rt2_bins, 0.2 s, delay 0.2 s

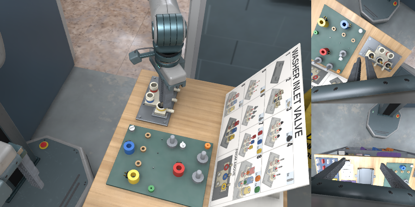R 476 -278 238, 0 0 -100, 0 100 0, 128. L 605 183 104, 0 0 -100, -71 70 0, 16. Camera 777 -346 776, -23 59 -78, 93 36 0

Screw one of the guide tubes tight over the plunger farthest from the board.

0 128 128 128 128 128 128 0 136 116 126 128 129 201 202
